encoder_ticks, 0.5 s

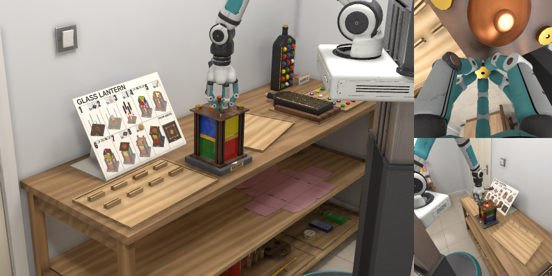R joints 20 35 121 0 24 -167, 470 -149 248, 0 0 -100, -84 53 0, 19, tips 0 -18 145, 17 -6 145, 10 14 145, -10 14 145, -17 -6 145. Torso joints 860. Base. Camera 449 1872 988, 3 -92 -39, -100 -4 1
2276,2448,3422,2045,2322,143,19,0,-18,145,17,-6,145,10,14,145,-10,14,145,-17,-6,145,860,0,0,2048

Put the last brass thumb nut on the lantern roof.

2277,2467,3417,2044,2308,142,4,0,-10,141,6,-5,140,5,8,141,-5,7,141,-8,-4,140,860,0,0,2048
